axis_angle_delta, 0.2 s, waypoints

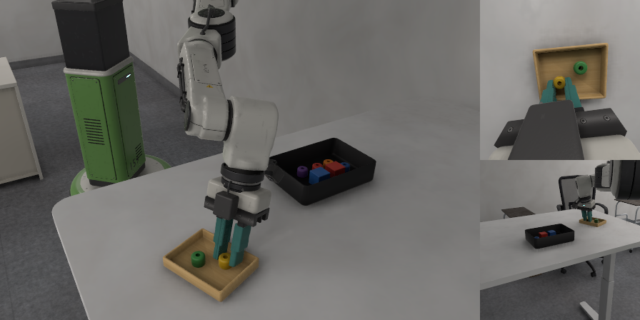R 550 -710 24, -10 -28 -95, -95 32 0, 21. Camera 704 -1230 516, -22 84 -50, 97 25 0

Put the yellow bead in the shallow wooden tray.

position: 0.0 -0.1 0.0; gripper: 3.6
